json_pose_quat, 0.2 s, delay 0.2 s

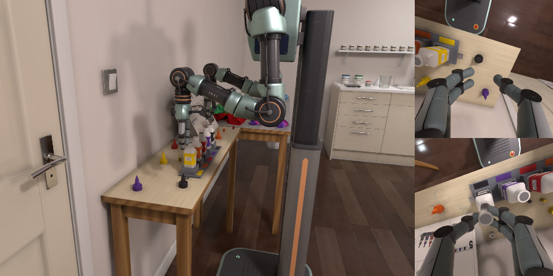R 347 -244 177, 0 0 -100, 26 97 0, 11, tips 0 -14 145, 12 14 146, -12 14 146. L 328 253 183, 0 0 -100, -22 98 0, 34, tips 0 26 145, 12 -25 146, -12 -25 146. Base. Camera -4 1244 513, 23 -93 -28, -97 -24 2
{"right": {"position": [0.347, -0.244, 0.177], "rotation": [0.001, -0.130, -0.992, -0.002], "gripper": 0.011, "thumb": [0.000, -0.014, 0.145], "index": [0.012, 0.014, 0.146], "middle": [-0.012, 0.014, 0.146]}, "left": {"position": [0.328, 0.253, 0.183], "rotation": [0.002, 0.110, -0.994, 0.000], "gripper": 0.034, "thumb": [0.000, 0.026, 0.145], "index": [0.012, -0.025, 0.146], "middle": [-0.012, -0.025, 0.146]}, "base": [0.000, 0.000, 0.000]}

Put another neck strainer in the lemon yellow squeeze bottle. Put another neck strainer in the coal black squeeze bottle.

{"right": {"position": [0.345, -0.242, 0.165], "rotation": [0.001, -0.130, -0.992, -0.001], "gripper": 0.000, "thumb": [0.000, -0.006, 0.141], "index": [0.012, 0.007, 0.143], "middle": [-0.012, 0.008, 0.144]}, "left": {"position": [0.328, 0.254, 0.183], "middle": [-0.012, -0.026, 0.146]}}
